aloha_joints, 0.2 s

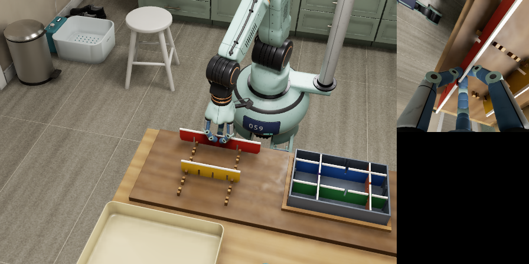R joints 15 2 114 3 53 -17, 373 -99 68, 0 -1 -100, 100 1 0, 6, tips 0 -8 147, 10 7 148, -11 7 148. Torso joints 152. Base. Camera 1412 103 1085, -70 -18 -69, -26 97 1
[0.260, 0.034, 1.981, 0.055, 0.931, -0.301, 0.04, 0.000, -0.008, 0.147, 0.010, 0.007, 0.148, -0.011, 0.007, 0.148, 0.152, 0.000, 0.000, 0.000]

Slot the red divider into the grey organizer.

[0.259, -0.007, 1.936, 0.051, 1.018, -0.294, 0.00, 0.000, 0.006, 0.139, 0.003, -0.004, 0.142, -0.004, -0.004, 0.143, 0.152, 0.000, 0.000, 0.000]
